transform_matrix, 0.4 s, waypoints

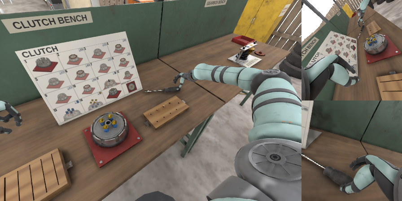R 583 -510 48, 15 35 -92, 92 -38 0, 52, tips 12 7 105, 20 72 105, 5 72 105. L 474 183 222, 0 0 -100, -62 78 0, 5, tips 13 -27 105, 13 -52 106, 6 -37 62. Base. Head -29 41. Camera 118 -43 550, 60 -37 -71, -48 -87 5
right matrix: 0.353 0.924 0.148 0.583 0.854 -0.383 0.353 -0.510 0.383 0.002 -0.924 0.048; gripper: 0.052; thumb: 0.012 0.007 0.105; index: 0.020 0.072 0.105; middle: 0.005 0.072 0.105
left matrix: -0.784 -0.621 0.001 0.474 -0.621 0.784 -0.005 0.183 0.002 -0.004 -1.000 0.222; gripper: 0.005; thumb: 0.013 -0.027 0.105; index: 0.013 -0.052 0.106; middle: 0.006 -0.037 0.062
base: 0.000 0.000 0.000
head: -0.509 0.708

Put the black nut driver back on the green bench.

right matrix: 0.378 0.924 0.062 0.569 0.910 -0.383 0.161 -0.501 0.173 -0.005 -0.985 0.100; gripper: 0.059; thumb: 0.012 0.003 0.105; index: 0.020 0.075 0.105; middle: 0.005 0.075 0.105
left matrix: -0.784 -0.621 0.001 0.474 -0.621 0.784 -0.005 0.183 0.002 -0.005 -1.000 0.222; thumb: 0.013 -0.028 0.105; middle: 0.005 -0.037 0.062
